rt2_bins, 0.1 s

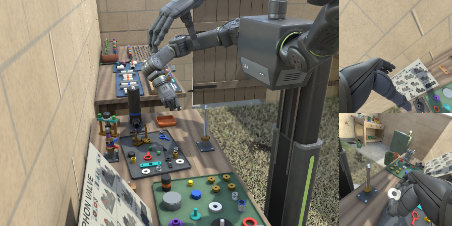R 397 -110 1027, -36 -1 -93, -1 100 0, 16, tips 14 19 91, 14 58 92, 6 37 54, -8 35 48, -18 35 43. L 542 340 1383, 0 0 -100, -100 0 0, 81, tips 13 10 103, 18 -89 104, 3 -90 105, -11 -90 102, -24 -88 86. Base. Camera 745 993 1522, -25 -88 -40, -96 28 -3

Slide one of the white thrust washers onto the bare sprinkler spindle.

0 112 134 130 128 128 128 252 128 128 128 128 128 128 128 128 128 128 128 128 128 128 128 128 128 128 128 128 128 0 128 128 128 128 128 128 128 128 128 128 128 128 128 128 128 128 128 128
